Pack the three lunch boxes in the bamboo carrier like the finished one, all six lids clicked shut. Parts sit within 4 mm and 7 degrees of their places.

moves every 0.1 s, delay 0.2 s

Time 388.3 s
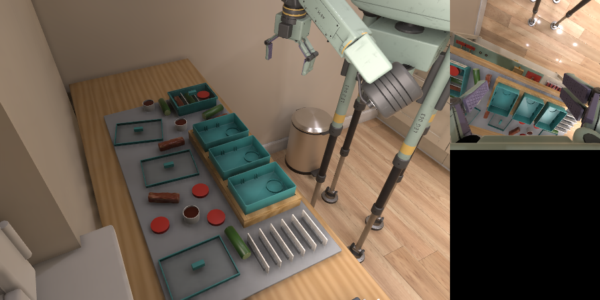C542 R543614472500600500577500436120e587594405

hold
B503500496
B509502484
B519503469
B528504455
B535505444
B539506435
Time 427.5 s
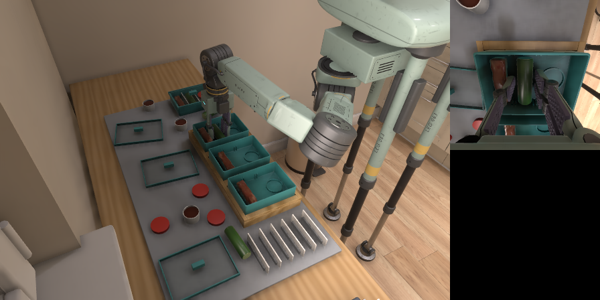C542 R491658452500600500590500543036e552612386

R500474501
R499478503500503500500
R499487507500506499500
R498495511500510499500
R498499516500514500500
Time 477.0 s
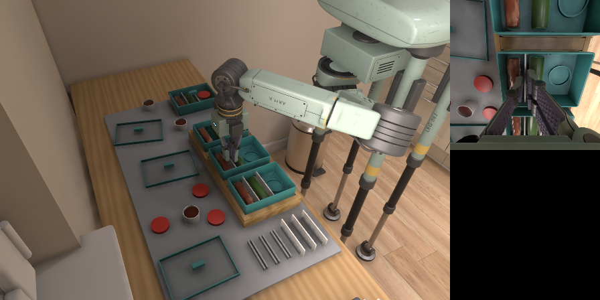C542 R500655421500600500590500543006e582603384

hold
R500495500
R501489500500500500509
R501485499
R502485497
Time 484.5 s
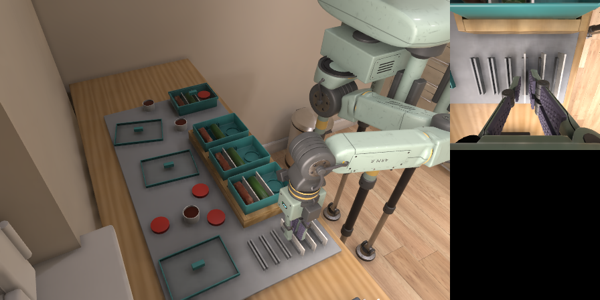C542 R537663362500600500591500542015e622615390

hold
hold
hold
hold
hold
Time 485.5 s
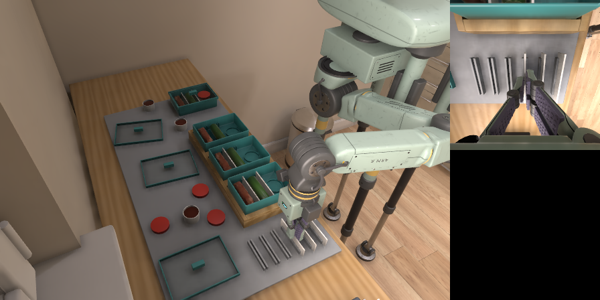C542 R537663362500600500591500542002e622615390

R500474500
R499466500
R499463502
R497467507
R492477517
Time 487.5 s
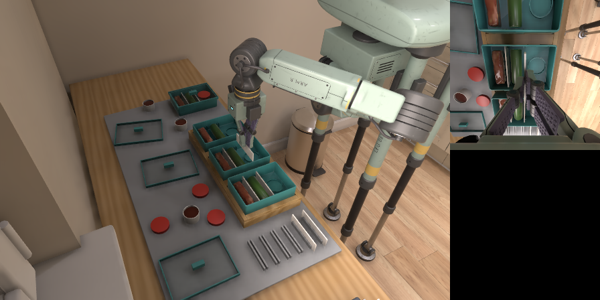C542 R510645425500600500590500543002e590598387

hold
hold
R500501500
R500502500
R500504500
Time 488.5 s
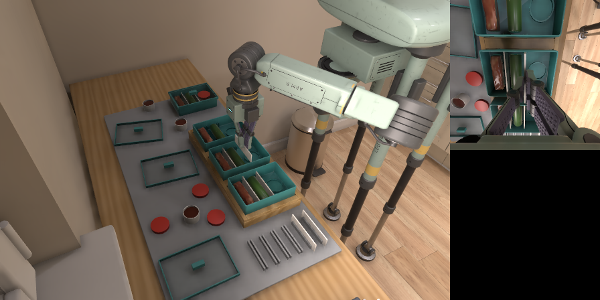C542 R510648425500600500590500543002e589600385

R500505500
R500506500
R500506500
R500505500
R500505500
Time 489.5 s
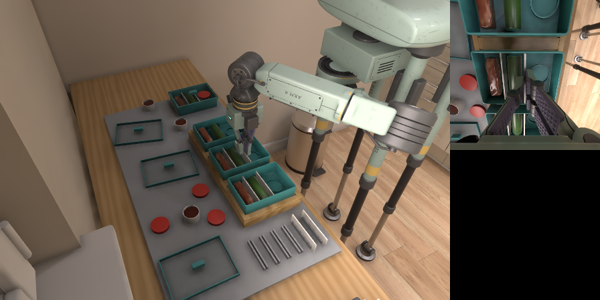C542 R510654425500600500590500543002e590603384

R500503500500500500510
hold
R500500500500500500505
hold
hold
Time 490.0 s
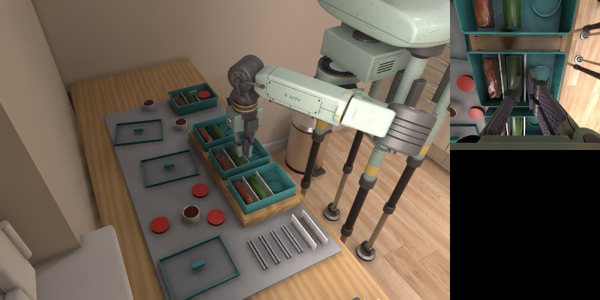C542 R510655425500600500590500543015e590603384

hold
hold
hold
hold
R500495500
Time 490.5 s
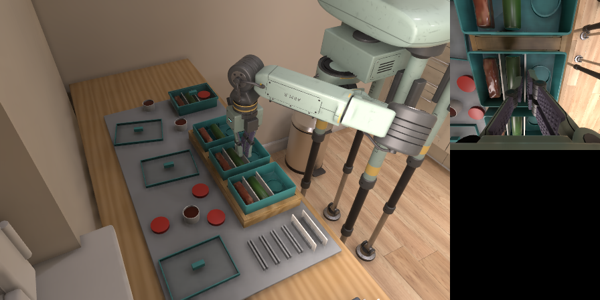C542 R510655425500600500590500543008e590603384

R500489500500500500507
R501485499
R502485496
R507490488
R513496479
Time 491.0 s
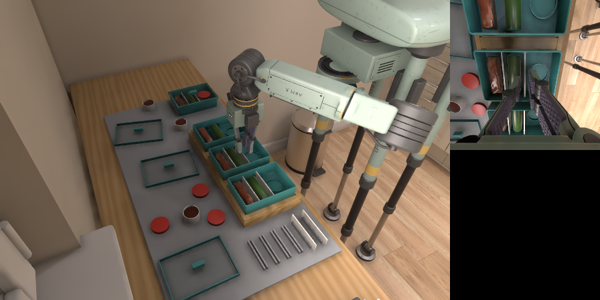C542 R510649424500600500590500543015e590602385

R520499467
R524500458
R527500453
R528500453e539506510
R528501453e537497515
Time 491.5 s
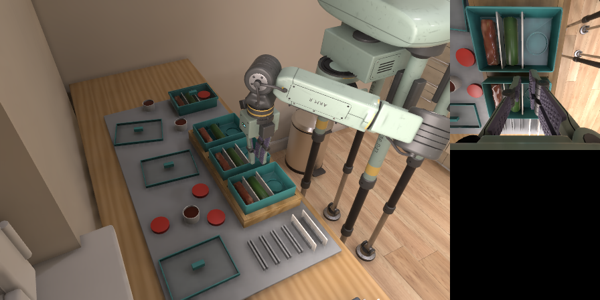C542 R522648404500600501590500543015e606609385

R528500452e532501513
R528500451e528499514
R527501452e523495514
R527504454e520500511
R525509457e516509506
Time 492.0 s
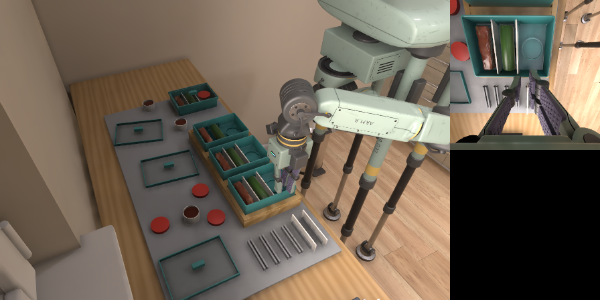C542 R535649381500600501590500543015e622609392

R519517467e511513502
R512522478
R507519488
R502513496
R500506500
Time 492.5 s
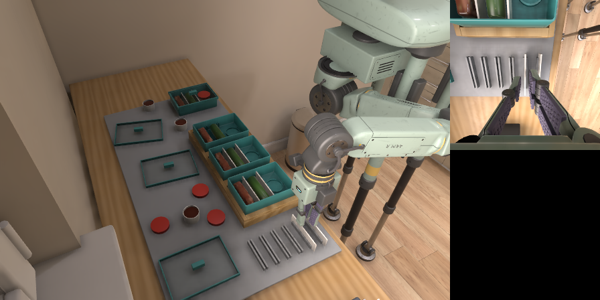C542 R545658365500600500590500543015e628615394

hold
hold
R499506500
R499513501500501500500
R500513501
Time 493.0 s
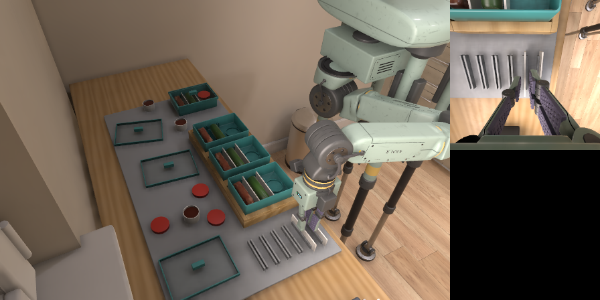C542 R545659365500600500590500543015e628616394

R500508500
R500503500
hold
R500500500500500500485
hold
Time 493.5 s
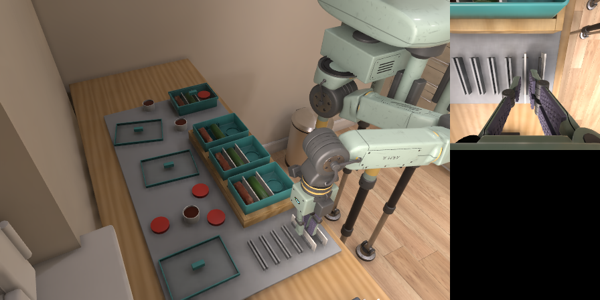C542 R544663366500600500591500542015e629618393

hold
hold
hold
hold
hold
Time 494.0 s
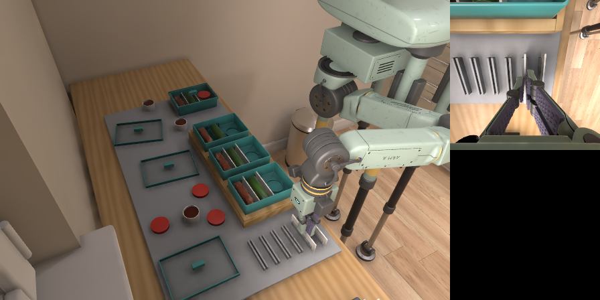C542 R544663366500600500591500542003e629618393

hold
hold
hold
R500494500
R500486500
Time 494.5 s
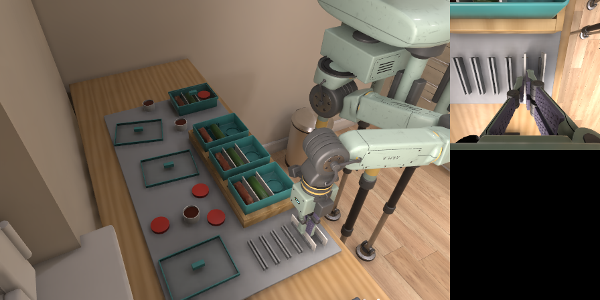C542 R544663366500600500591500542002e629618393

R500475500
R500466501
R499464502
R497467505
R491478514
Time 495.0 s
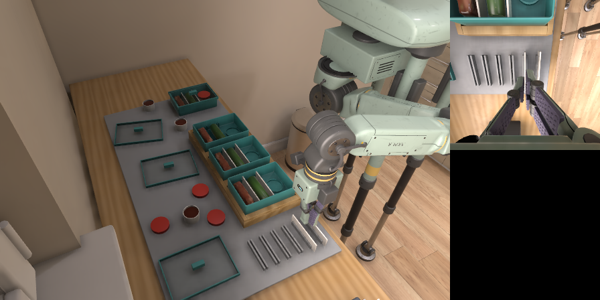C542 R544649366500600500591500542000e627611394

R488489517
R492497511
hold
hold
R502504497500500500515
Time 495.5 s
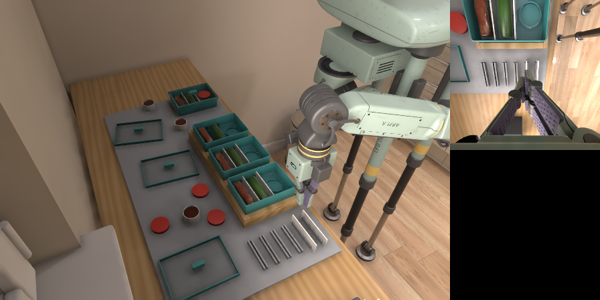C542 R541643371500600500591500542000e624607394

R504509494
R507517490
R509523487
R508526489
R505526493
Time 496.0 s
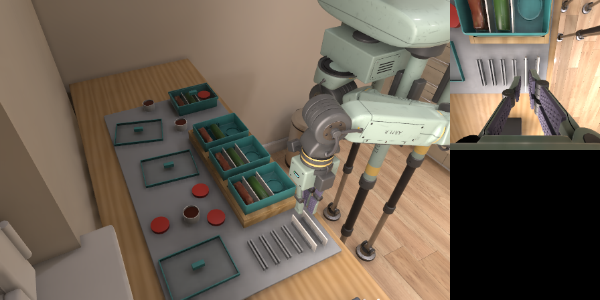C542 R543650368500600500591500542015e626611394

R502519498
R500511499
R500505500
hold
hold
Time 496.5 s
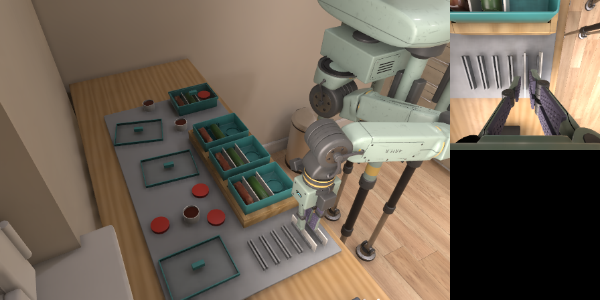C542 R544658366500600500591500542015e628616394

hold
R500507500
R500513499500499500500
R500512499
R500507500
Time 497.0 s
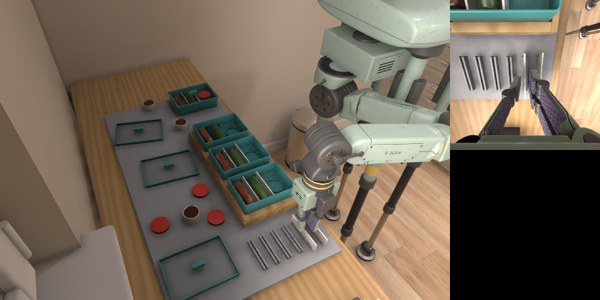C542 R545661366500600500590500543015e629617393

R500503500
hold
hold
R500500500500500500485
hold
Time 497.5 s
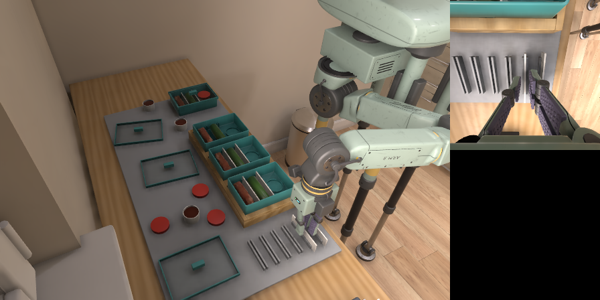C542 R545663366500600500590500543015e629618393

hold
hold
hold
hold
hold
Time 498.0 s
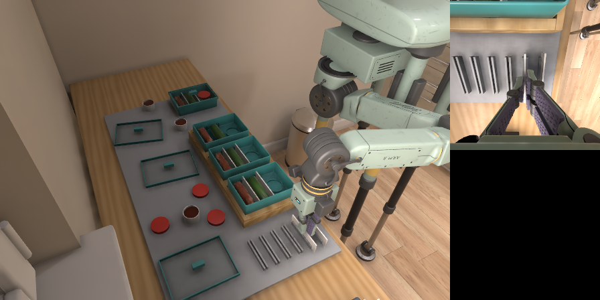C542 R545663366500600500590500543002e629618393

hold
hold
hold
R500494500
R500487500
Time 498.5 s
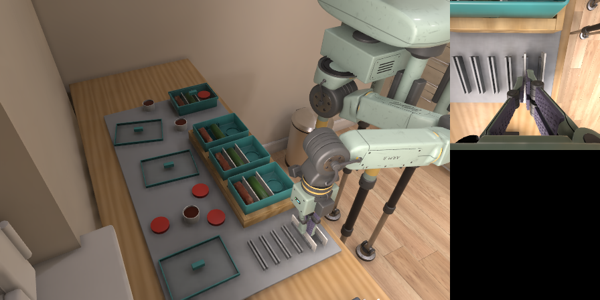C542 R545663366500600500590500543002e629618393

R500475500
R500467500
R499463502
R496466506
R490476514
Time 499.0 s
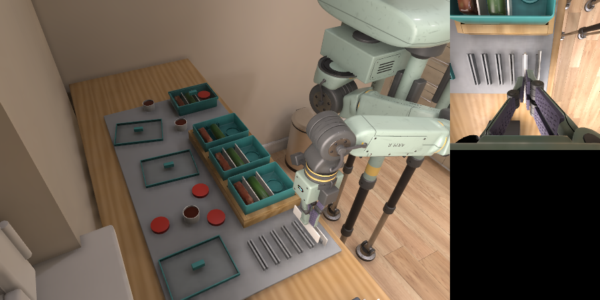C542 R544650366500600500590500543002e627612394

R484488524
R476496534
R471499541e485487497
R469500544
R469500544
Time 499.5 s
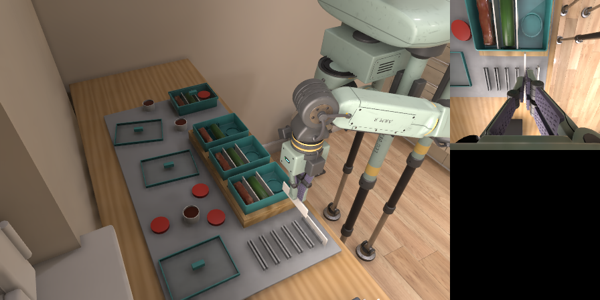C542 R533643382501600499590500543002e621605393

R468500546e472496489
R468500546e467501486
R469500545e465497489
R469500544e464491493
R469500544e459499490
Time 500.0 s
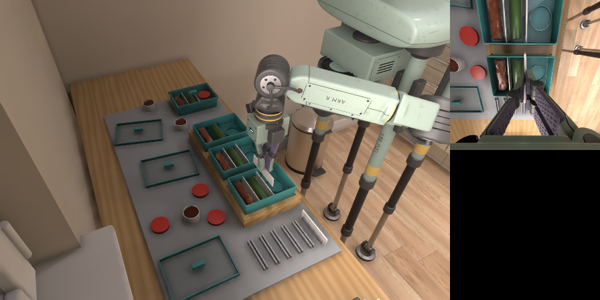C542 R518643404501600499590500543002e605601388

R468500545e454499492
R469500544e454494498
R469500545e449498499
R469500545e448500501
R469501543e447502504
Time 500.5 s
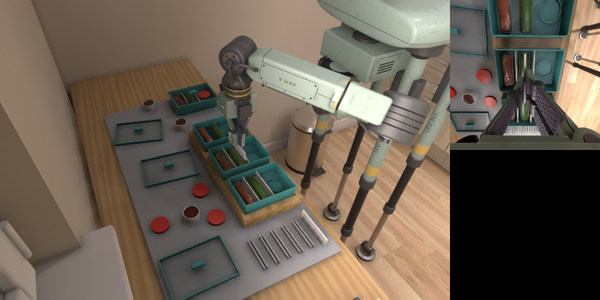C542 R502643428501600499590500543002e579598386

R472502540e450506505
R475504536e457502509
R482505525e472499509
R489504516
R495502507
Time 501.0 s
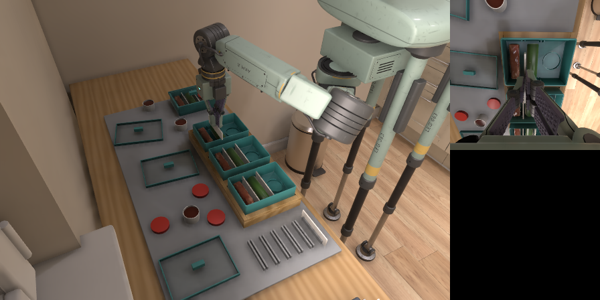C542 R488644448501600500590500543002e555598390

R498501502
hold
hold
hold
R500502500
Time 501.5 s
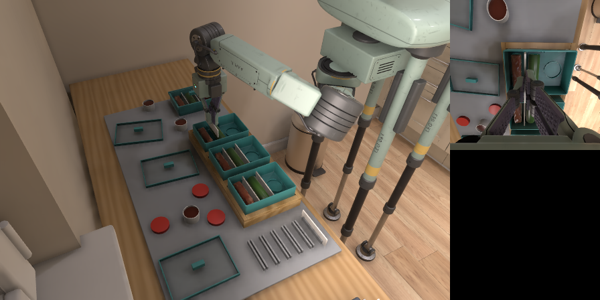C542 R486645450500600500590500543002e553598391

R499504500
R499505500
R500505500
R500506500
R500506500
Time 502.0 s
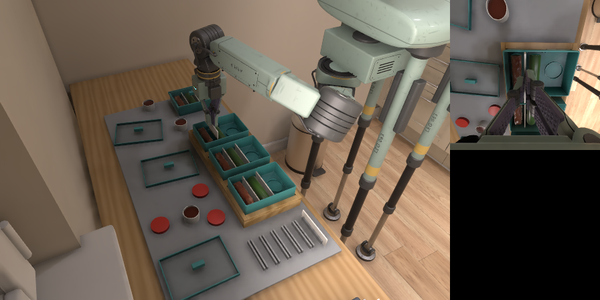C542 R486647450500600500590500543002e553599391

R500506500
R500506500
R500505500
R500505500
R500506500
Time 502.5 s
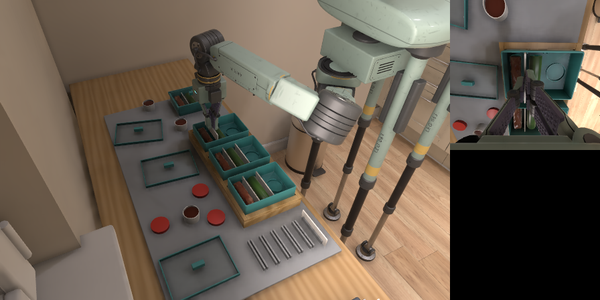C542 R486650450500600500590500543002e553600390

R500506500
R500505500
R500505500
R500506500
R500506500
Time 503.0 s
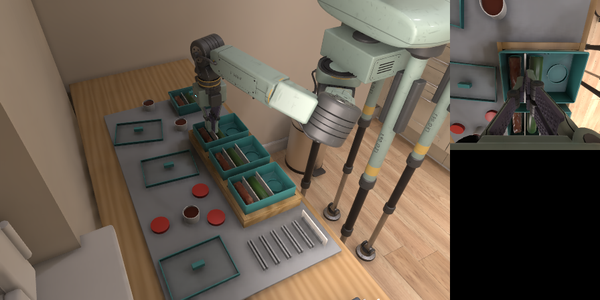C542 R486653450500600500590500543002e553602390

R500505500
R500503500500501500510
R500502500
R500501500500500500504
hold
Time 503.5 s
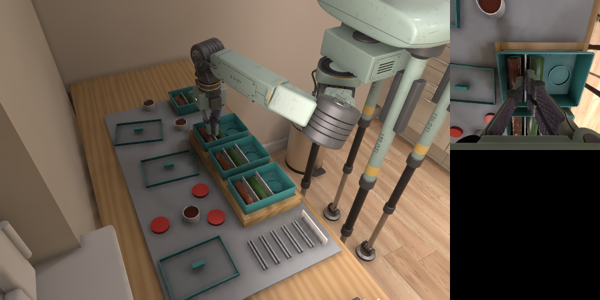C542 R486655450500600500591500542013e553603389

hold
hold
hold
hold
R500495500
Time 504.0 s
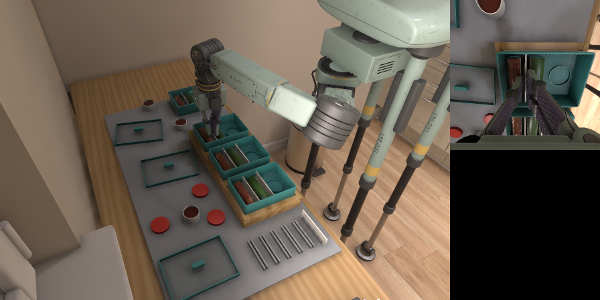C542 R486655450500600500590500543008e553603389

R500489500500500500508
R501485499
R503484497
R508489490
R516496481
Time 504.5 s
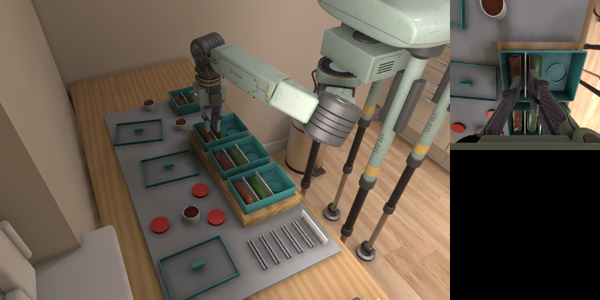C542 R487649449500600500590500543016e554601390

R524500470
R531500462
R534500459500500500500
R535500457
R534500458
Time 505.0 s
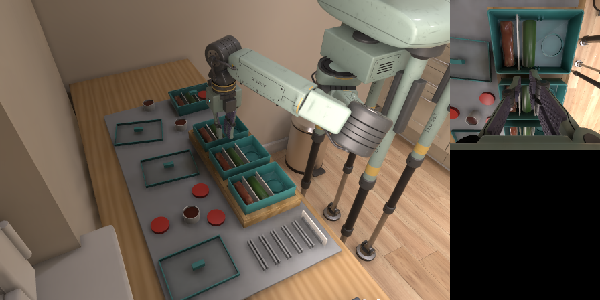C542 R502649431499600500590501543016e574606383

R535500457e554506501
R535500457e556499507
R535500457e556493513
R534500458e551496515
R534500458e545502514
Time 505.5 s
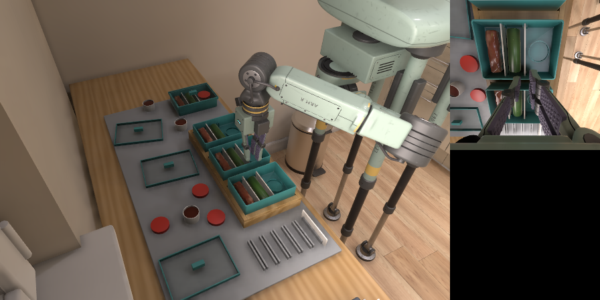C542 R518649410499600500590500543016e603609384

R535500457e543498518
R534500457e538499518
R535500457e533504516
R534501458e529498518
R533505459e525498517
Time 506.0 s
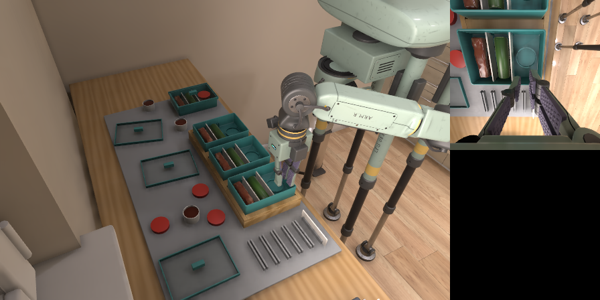C542 R537648387499600501590500543016e625610393

R531509462e521506512
R523517471
R516522480
R508519490
R502512497
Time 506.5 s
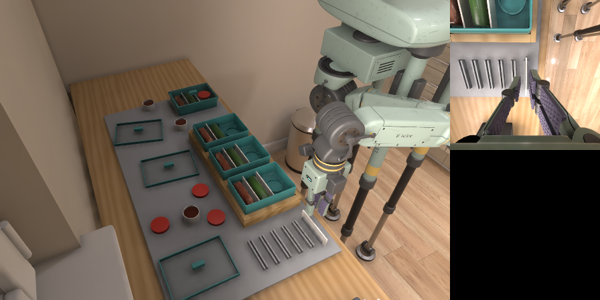C542 R552656369500600501590500543016e635614398

hold
R499502500
hold
R500500500
R500501500
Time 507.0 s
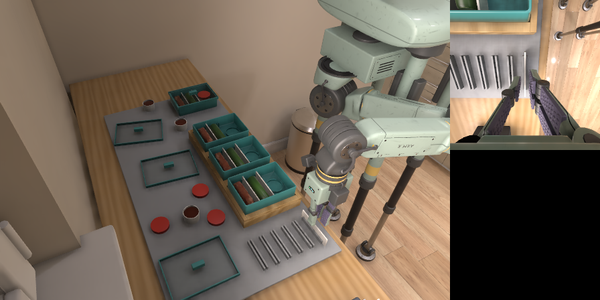C542 R552658369500600500590500543016e635616398

R500507499
R500512499
R500511499
R501508499
hold
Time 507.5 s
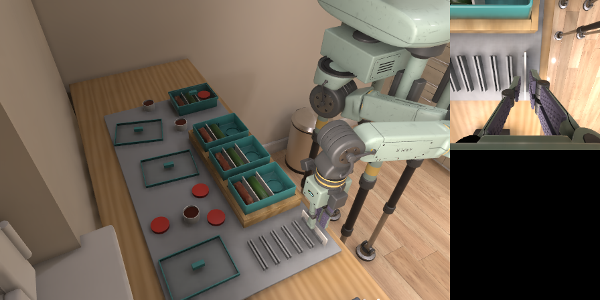C542 R552663369500600500590500543016e636618398

hold
hold
R500500501500500500485
hold
R500500500
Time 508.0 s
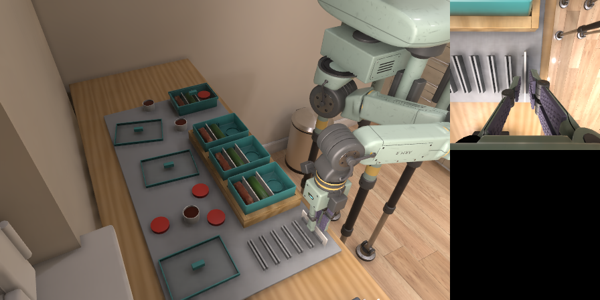C542 R552663369500600500590500543013e636618398

hold
hold
hold
hold
hold
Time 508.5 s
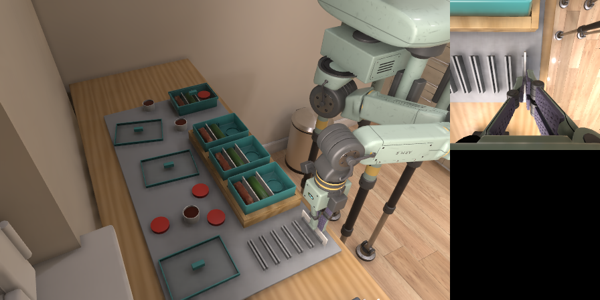C542 R552663369500600500590500543002e636619398

hold
hold
R500494500
R500487500
R500475500e498482504
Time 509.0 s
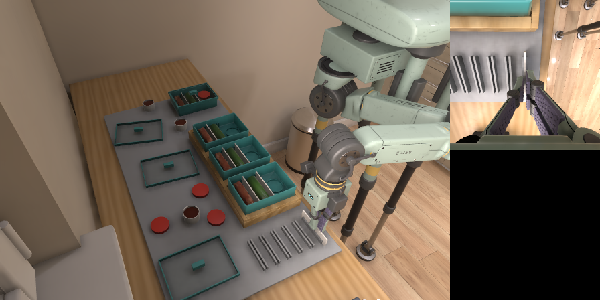C542 R552662369500600500590500543002e636618398

R499466500e496467509
R498463502e495467509
R496466505e495477506
R491477514
R484487524
